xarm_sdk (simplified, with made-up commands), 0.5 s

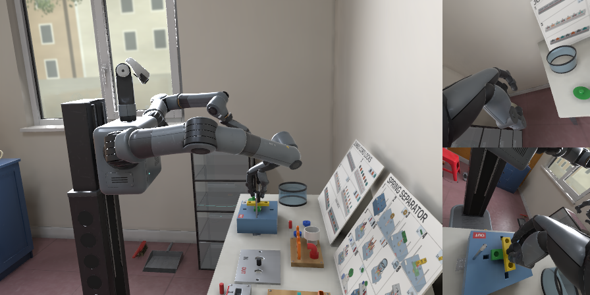R 519 -43 120, -1 -1 -100, -74 67 1, 20, tips 16 28 124, 25 65 125, 6 65 124, -14 42 56. L 461 332 214, 1 1 -100, -96 -28 -1, 23, tips 18 -19 108, 26 -73 109, 6 -44 75, -13 -40 66. Base. Camera 479 -1294 573, -7 97 -22, 100 6 -5
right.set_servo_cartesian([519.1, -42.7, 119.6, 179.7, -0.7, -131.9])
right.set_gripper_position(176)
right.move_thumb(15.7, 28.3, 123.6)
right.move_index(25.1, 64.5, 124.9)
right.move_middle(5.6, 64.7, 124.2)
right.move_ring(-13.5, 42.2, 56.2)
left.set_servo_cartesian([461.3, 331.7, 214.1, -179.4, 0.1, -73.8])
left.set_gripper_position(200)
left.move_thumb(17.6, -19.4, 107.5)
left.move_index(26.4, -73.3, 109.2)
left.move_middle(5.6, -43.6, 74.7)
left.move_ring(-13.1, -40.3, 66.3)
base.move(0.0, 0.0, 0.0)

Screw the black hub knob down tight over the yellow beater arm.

right.set_servo_cartesian([517.9, -41.1, 119.4, 179.9, -0.1, -192.2])
right.set_gripper_position(44)
right.move_thumb(18.4, 43.8, 119.3)
right.move_index(24.1, 55.6, 122.0)
right.move_middle(5.6, 57.6, 121.5)
right.move_ring(-13.3, 41.9, 56.9)
left.set_servo_cartesian([461.4, 331.9, 214.1, -179.4, 0.2, -73.8])
left.set_gripper_position(202)
left.move_thumb(17.5, -19.4, 107.6)
left.move_index(26.6, -73.5, 109.1)
left.move_middle(5.6, -43.7, 74.2)
left.move_ring(-13.2, -40.3, 66.4)
